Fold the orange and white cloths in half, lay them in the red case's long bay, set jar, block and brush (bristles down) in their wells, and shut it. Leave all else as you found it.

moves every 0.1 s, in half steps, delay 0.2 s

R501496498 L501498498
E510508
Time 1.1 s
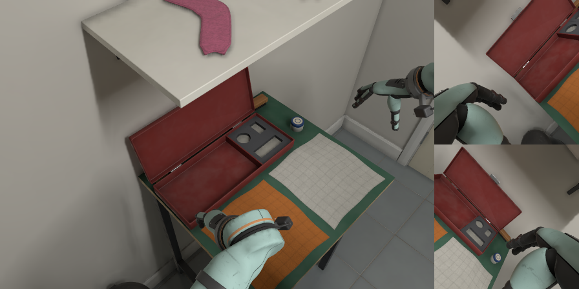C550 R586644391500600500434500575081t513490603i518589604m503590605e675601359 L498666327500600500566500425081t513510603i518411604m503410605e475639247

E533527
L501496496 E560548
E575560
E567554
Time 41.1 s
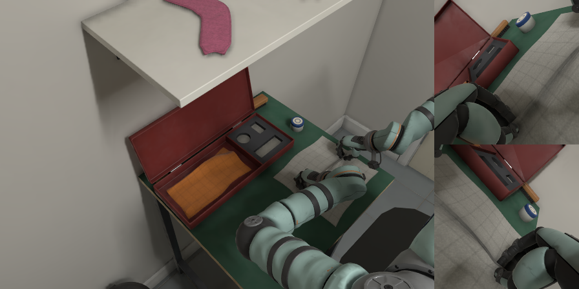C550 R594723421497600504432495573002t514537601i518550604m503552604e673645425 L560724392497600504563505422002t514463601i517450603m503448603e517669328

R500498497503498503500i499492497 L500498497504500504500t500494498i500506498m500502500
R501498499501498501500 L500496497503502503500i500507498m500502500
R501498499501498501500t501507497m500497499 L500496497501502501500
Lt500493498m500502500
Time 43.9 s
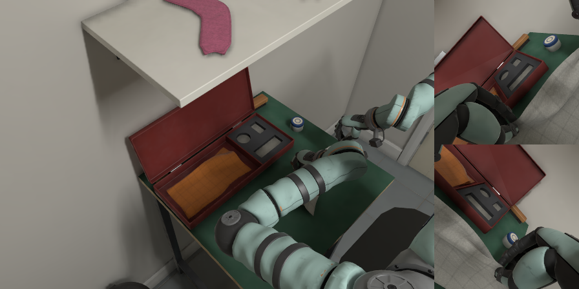C550 R585696416497600500433498574000t514538602i517550604m503550604e667632430 L552696387502600503564502424000t514462602i517451604m503452603e505658325

R407490448501498501500e380528507 L410492448503498503500
R407494448503498503500e384528497 L410498448
R410498448502498504500e389526486 L411500446501498501500
R411498449502498504500 L411496449501496501500
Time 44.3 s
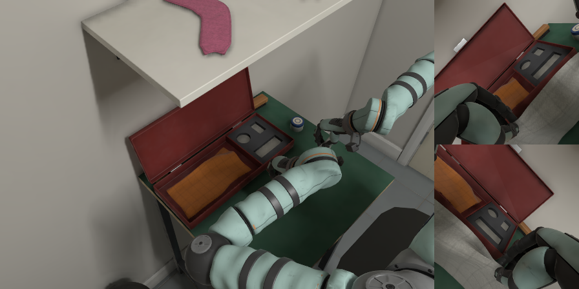C550 R566691407497600498434499575000t514538602i517550604m503550604e644637433 L534691378502600505566502425000t514462602i517451604m503452603e492654309

R411498449 L411498449501498501500
R409498455502500504500 L410500453503498503500
R407500472505500507500 L408502470504498504500
R409504493505498510500 L409506493507498507500
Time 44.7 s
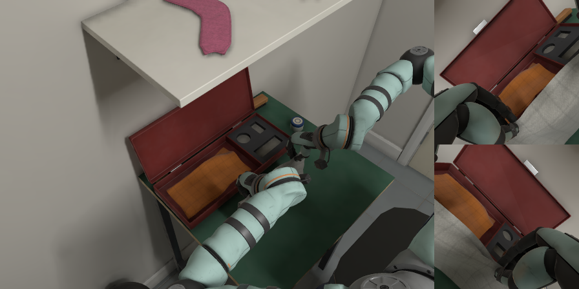C550 R546691396495600500433497574000t514538602i517550604m503550604e619641428 L514691367502600506567504426000t514462602i517451604m503452603e484649286

R419510524509498514500 L419510521510498509500
R432516549512500516500 L431514546515498511500
R441524562514502518500e490512491 L441522560516498512500
R448530563512502519500e491512492 L448528561518498513500e509532529
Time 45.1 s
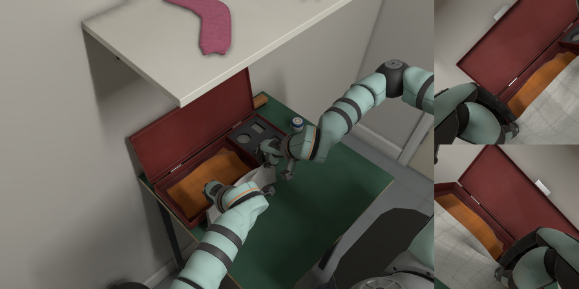C550 R525693394490599504433490573000t514538601i517550604m503550604e605645421 L493693365497599512568510427000t514462602i517451604m503452603e483646274

R455536559514500521500 L455536556520498513500e513536528
R459540554514500521500 L459540552522498512500
R463544550514502521500 L463544547522498512500
R465550547514502521500 L465546544522498512500
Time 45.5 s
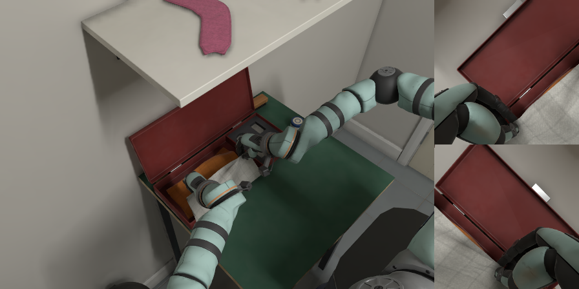C550 R513699405479597512436477573000t514538601i517550604m503550604e602648418 L481699376490597522567523430000t514462602i517451604m503452603e484653278

R469544543509502517500 L469544540516498509500
R476540538506500511500 L476538535512498505500
R478536536508500510500e478514474 L479536532510498504500
R479536532506500508500 L479534532509498505500
